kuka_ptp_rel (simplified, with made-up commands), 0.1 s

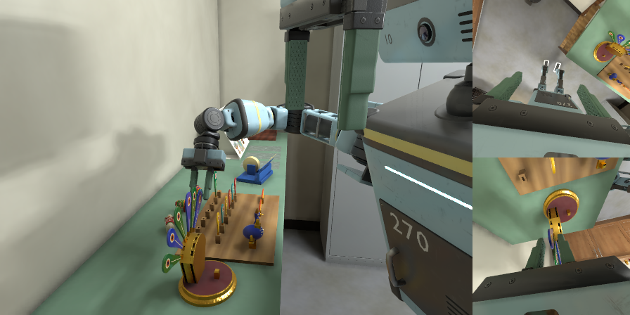R joints 130 84 -108 104 119 -70 -53, 452 -394 196, 21 51 -83, -93 37 -1, 26. L joints 150 23 -80 88 -50 114 -103, 366 94 486, 0 0 -100, 0 -100 0, 110. Torso joints 463. Base. Camera 503 379 525, -18 -94 -28, -98 20 -1

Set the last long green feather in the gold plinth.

R: PTP_REL {A1 0.90, A2 0.83, A3 1.51, A4 -1.85, A5 -0.11, A6 -4.11, A7 -0.94}
L: PTP_REL {A1 -0.03, A2 -0.01, A3 -0.01, A4 -0.05, A5 -0.03, A6 0.01, A7 -0.05}
